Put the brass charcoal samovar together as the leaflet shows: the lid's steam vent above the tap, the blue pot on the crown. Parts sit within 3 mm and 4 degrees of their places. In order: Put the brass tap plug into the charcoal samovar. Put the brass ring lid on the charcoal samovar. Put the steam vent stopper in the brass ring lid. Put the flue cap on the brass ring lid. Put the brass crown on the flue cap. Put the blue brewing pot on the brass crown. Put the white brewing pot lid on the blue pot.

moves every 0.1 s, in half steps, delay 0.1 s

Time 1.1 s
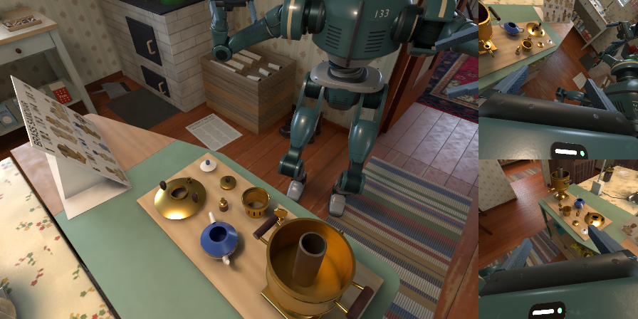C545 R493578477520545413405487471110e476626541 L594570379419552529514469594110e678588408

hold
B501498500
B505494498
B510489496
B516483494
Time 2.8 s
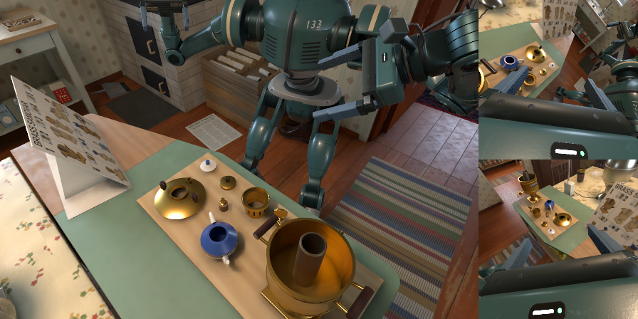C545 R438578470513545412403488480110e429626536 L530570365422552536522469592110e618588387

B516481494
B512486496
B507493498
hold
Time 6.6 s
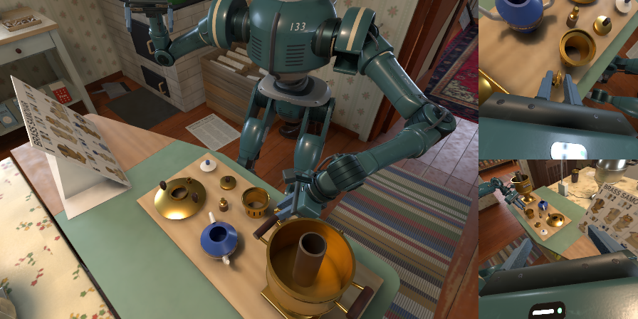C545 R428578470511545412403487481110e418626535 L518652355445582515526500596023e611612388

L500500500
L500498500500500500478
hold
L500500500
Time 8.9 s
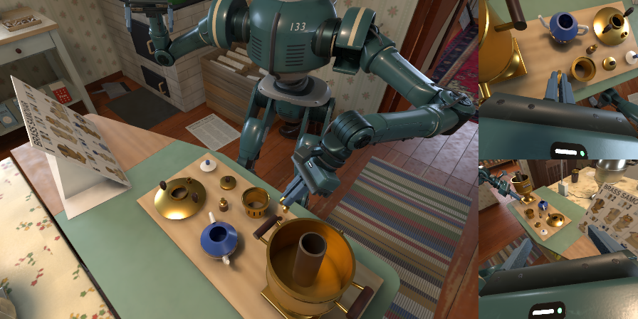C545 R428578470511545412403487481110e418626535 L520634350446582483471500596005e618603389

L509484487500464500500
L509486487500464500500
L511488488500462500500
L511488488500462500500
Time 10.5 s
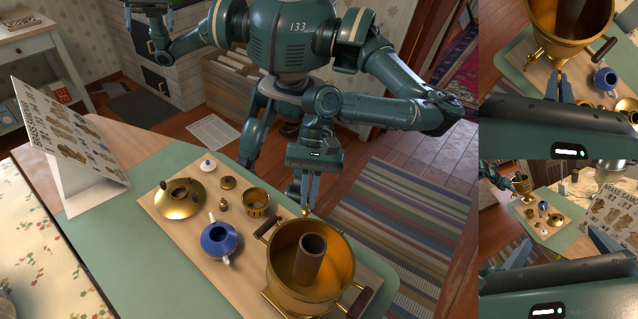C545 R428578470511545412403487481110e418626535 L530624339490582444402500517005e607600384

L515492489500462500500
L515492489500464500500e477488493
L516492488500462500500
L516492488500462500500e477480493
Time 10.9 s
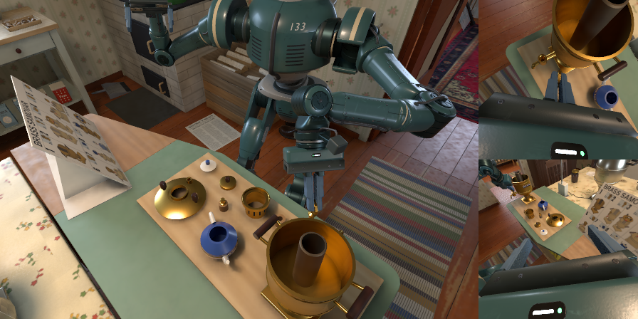C545 R428578470511545412403487481110e418626535 L533623336506582444401500490005e601599382

L515492489500464500500e477474493
L516490488500462500500e478472494
L516490488500462500500e480472495
L518492489500464500500e480470495
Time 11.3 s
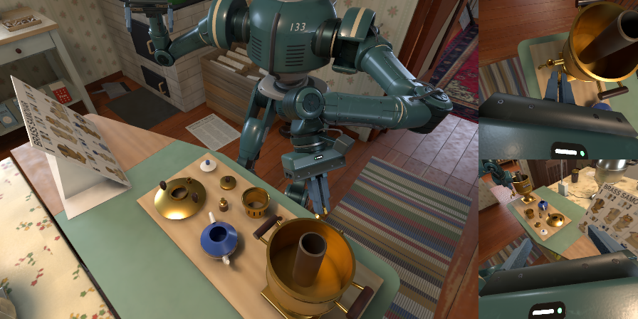C545 R428578470511545412403488481110e418626535 L537621334521582448407500463005e596594380

L519492488500464500500e480472495
L519490485500464500500e477470498
L517490483500468500500e480470498
L517494483500476500500e487474499
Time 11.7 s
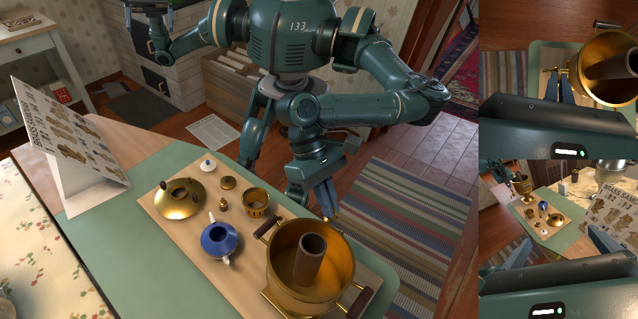C545 R428578470511545412403487481110e418626535 L541619331535582455421501439005e592588380

L517502483500486500500e499476501
L516512482e504484501
L511510488e509490502
hold
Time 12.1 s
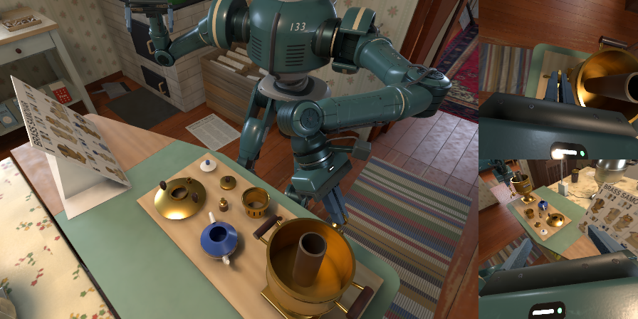C545 R428578470511545412403487481110e418626535 L544620327540582460429501430005e590583380

hold
hold
hold
L500504500
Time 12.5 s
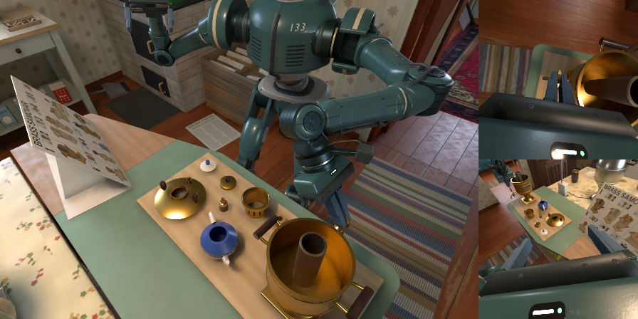C545 R428578470511545412403487481110e418626535 L545620327540582460428501430005e591582380

L500508500e500496500
L500512500499500499500e500494500
L500512500e500492500
L500512500
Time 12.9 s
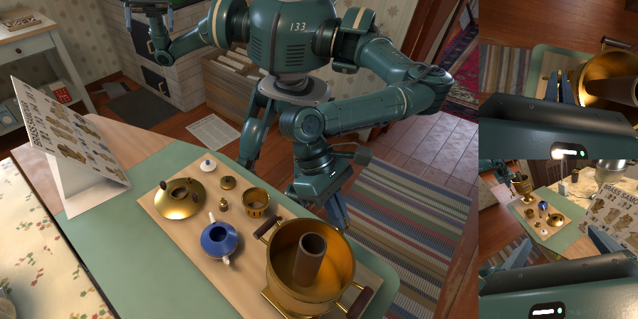C545 R428578470511545412403487481110e418626535 L545622327541582459428501430005e591582380

L501510499
L500510500
L500512500
L500512500
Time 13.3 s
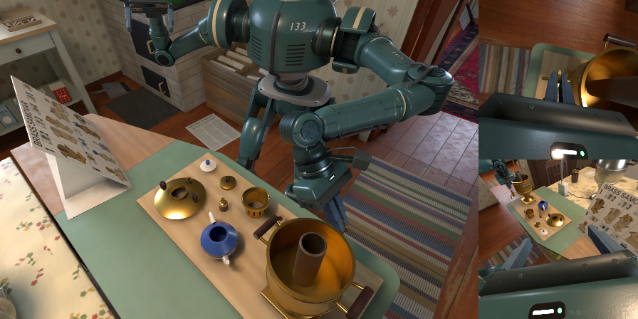C545 R428578470511545412403487481110e418626535 L545625326540582459428501430005e591582380

L500512500
L500510500
L499508501
L499506501
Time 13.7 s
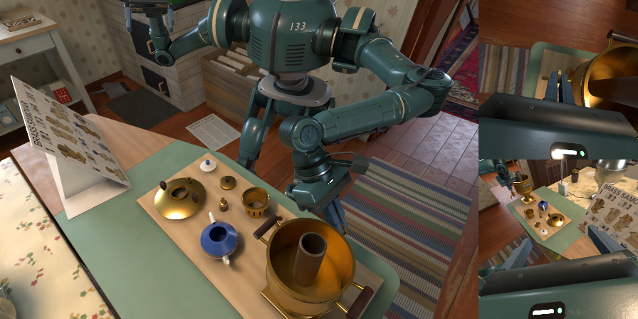C545 R428578470511545412403488481110e418626535 L545627326540582459428501430005e591583380

L500506500
hold
L500502500500500500517
hold
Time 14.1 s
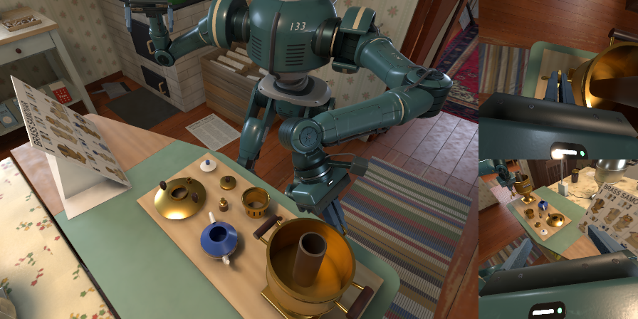C545 R428578470511545412403487481110e418626535 L545628326540582459428501430007e591584380

hold
hold
hold
hold
L500478500
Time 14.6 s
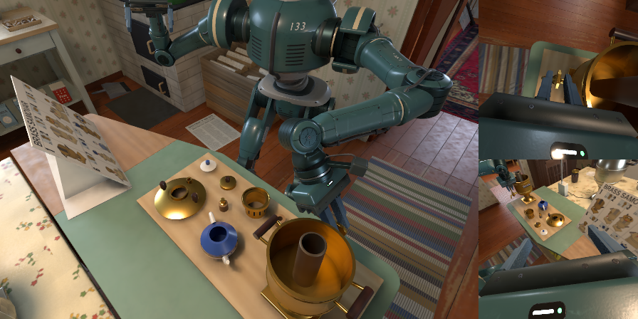C545 R428578470511545412403487481110e418626535 L545628326541582459428501430022e591584380

L496456504
L476452524500504500500e486472501
L452464545500510500540e480460504
L434482562500520500540e476452506
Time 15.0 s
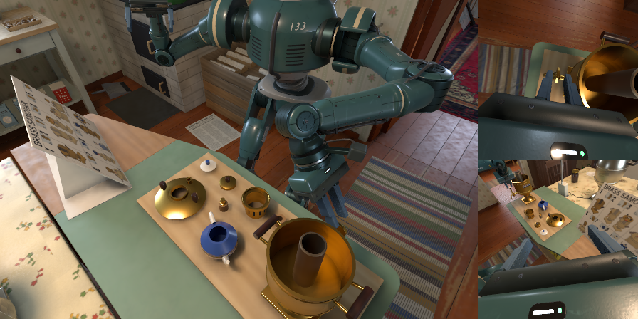C545 R428578470511546412403487481110e418626535 L542621330540582458427501432022e591580380

L425500569499528499538e471458506
L423514568499534499500e469472505
L426518565500536500500e470484503
L427518561500536500500
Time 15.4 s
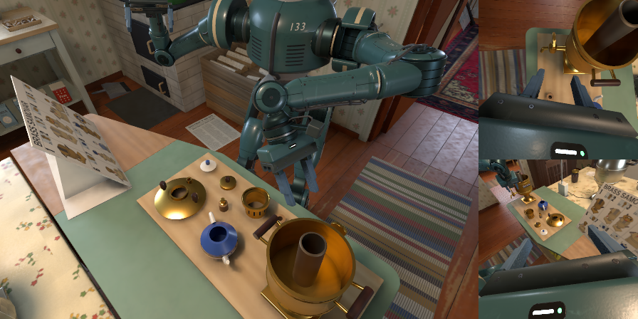C545 R428578470511545412403488481110e418626535 L526621344531581450414501449057e585572381

L428518557500538500500
L428518551500538500500
L428518545500538500500
L426520541499538499500
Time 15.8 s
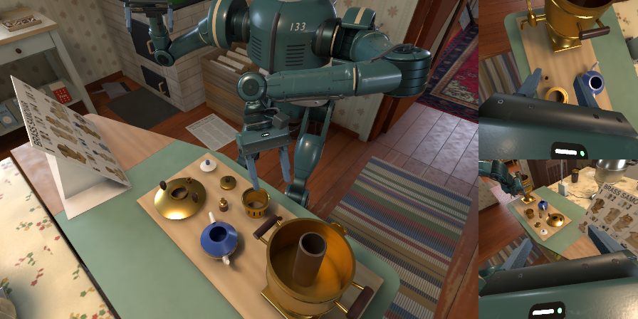C545 R428578470511545412403487481110e418626535 L511624355516581443403501474064e578572381

L426520538499536499500
L423520536499538501500
L423520533499538501500
L420522530499538501500
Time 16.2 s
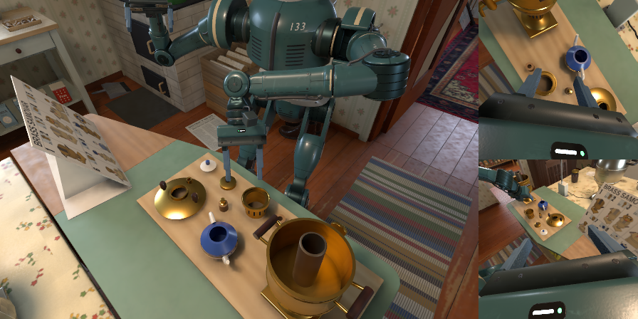C545 R428578470511545412403487481110e418626535 L495629363500580440400501501064e569574382

L417522527499536501500
L412524526499538501500
L408526525499538501500
L402528523499538501500
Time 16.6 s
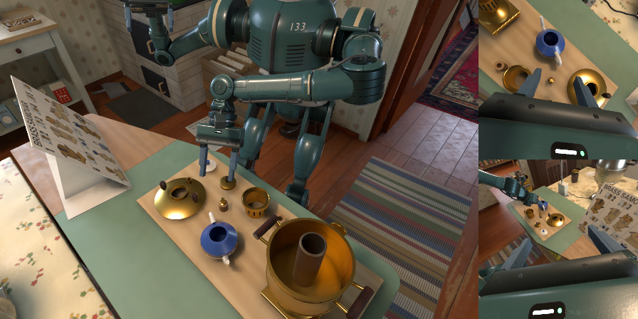C545 R428578470511545412403487481110e418626535 L477634369484580442404501528064e560577384

L399532523499536501500
L405532522499530501500
L415532520499524501500
L434530514500514500500
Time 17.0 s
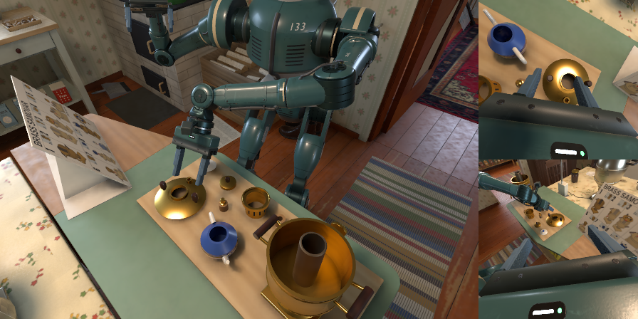C545 R428578470511546412403487481110e418626535 L457640374470579447413501550064e548583388

L457528510500506500500
L479516505
hold
hold
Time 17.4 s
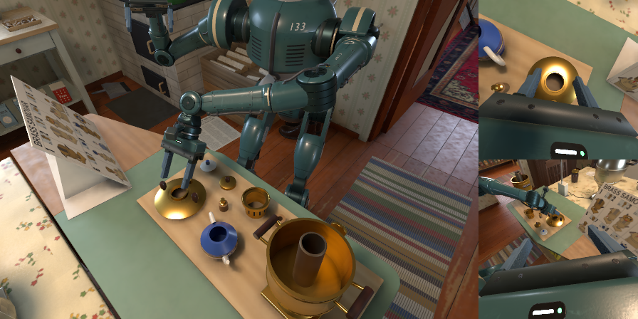C545 R428578470511546412403487481110e418626535 L449645376468579448416501554064e540587393

hold
hold
L500518497
L500536497
L500546500
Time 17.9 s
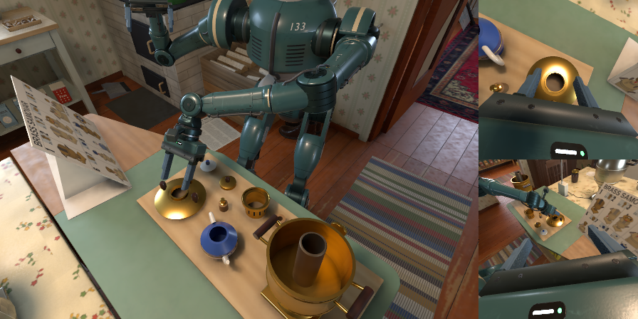C545 R428578470511545412403487481110e418626535 L449647375468579448416500554064e540588393

L500542500499500501500
L500534500
L501524499
L500514500
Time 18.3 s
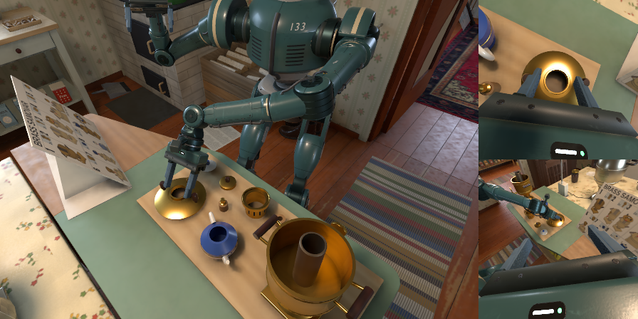C545 R428578470511545412403487481110e418626535 L449655375467579448416500554064e539593393

hold
L500500500
L500500500500500500480
hold
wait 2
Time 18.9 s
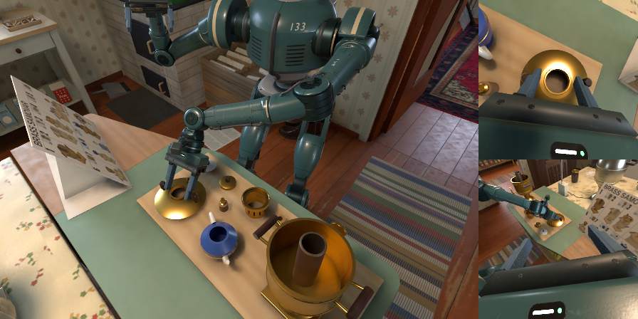C545 R428578470511545412403487481110e418626535 L449656375467579448416500554064e539594393

hold
hold
hold
hold
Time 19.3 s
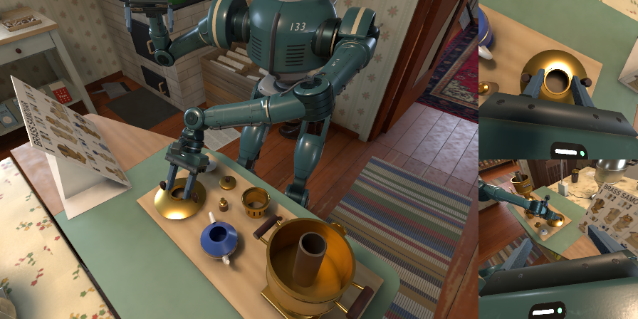C545 R428578470511545412403487481110e418626535 L449656375467579448416500554052e539594393

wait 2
L508478494
L515456486500502500500
L525428474500504500500
L535416470500506500500
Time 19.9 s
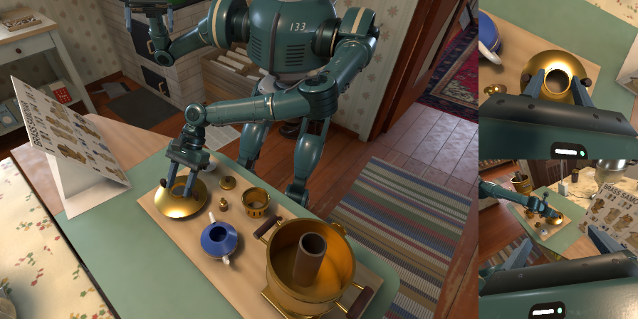C545 R428578470511545412403488481110e418626535 L451651373467579448416500555052e541591392

L542406462500508500500e558446471
L544406459500508500500e559444475
L546408458500508500500
L546410458500510500500
